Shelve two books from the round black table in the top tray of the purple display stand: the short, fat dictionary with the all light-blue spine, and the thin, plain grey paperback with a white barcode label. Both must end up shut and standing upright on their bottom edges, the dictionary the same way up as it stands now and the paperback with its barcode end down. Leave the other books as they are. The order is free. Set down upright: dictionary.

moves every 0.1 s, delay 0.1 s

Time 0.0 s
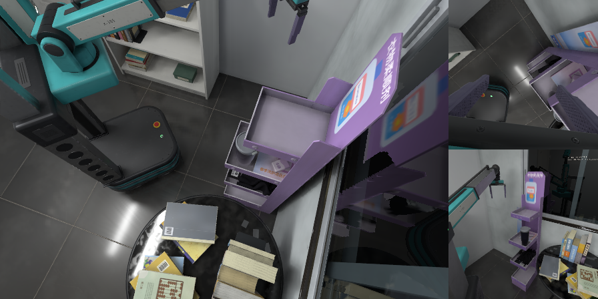C568 R556676436500600500545500411128e533615436

hold
R500501491500501499500
R500504476500503497500
R499506461500505495500
R498508452501506495500
R498508448501506494500
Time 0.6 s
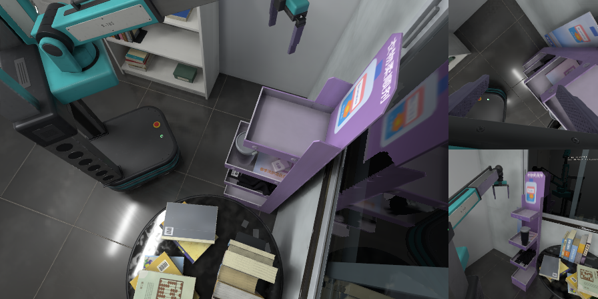C568 R556679422506600500539498408128e528617423

R499508447500506494500
R498508446499506494500
R498508446500506493500
R498508447500507493500
R498508447500507493500
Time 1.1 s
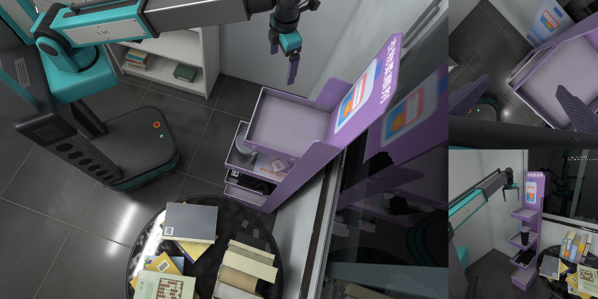C568 R555683393518598500528495404128e520622399

R498508447499506493500
R498508447499506493500
R498508447500507493500
R497508447500507493500
R497509446499506494500
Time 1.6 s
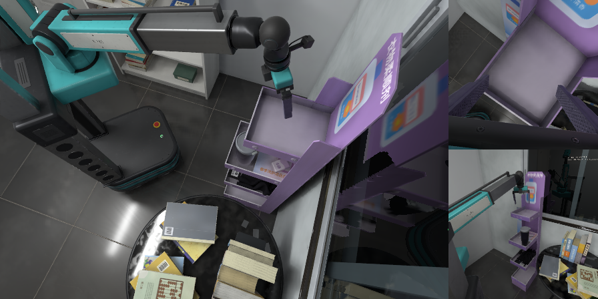C568 R554688365530595498515493401128e511628375

R497508447499506494500
R497508447500506493500
R497509447500507493500
R497509446500507493500
R497509447499506493500
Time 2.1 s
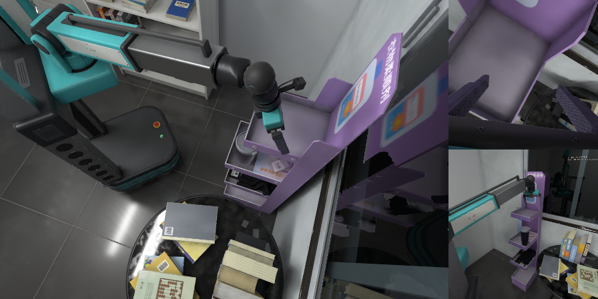C568 R553692339539592494504492400128e505633357

R497509447499506493500
R497510447499507493500
R497510446500507493500
R496510447500506493500
R496510447499506493500
